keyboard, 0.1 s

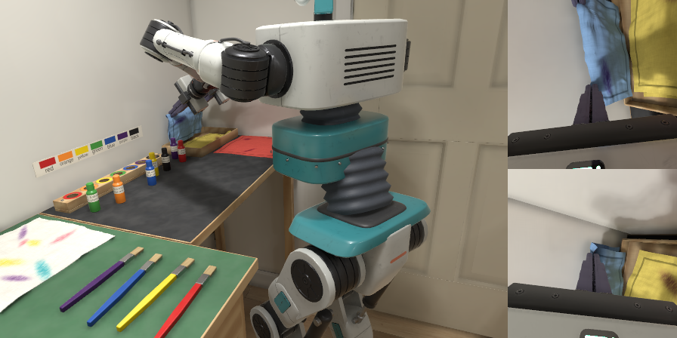R -248 248 1514, -66 53 53, 50 84 -22, 2. L -321 249 1345, -65 53 55, 50 84 -22, 2. Base. Camera 397, -2 34 94, 100 5 0

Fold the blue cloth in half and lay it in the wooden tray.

R> f1 L> d1 f1 s1 z2
